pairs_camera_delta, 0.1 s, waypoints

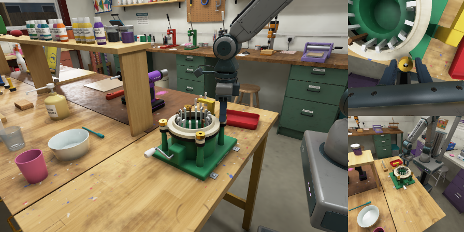R 166 -3 695, 5 90 44, 27 -44 86, 36. Camera 1312, -4 -89 -44

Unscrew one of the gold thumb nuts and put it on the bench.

position x=+1 y=-1 z=+0 rotation rx=+0.0 ry=-0.2 rz=-0.1 grip=-36
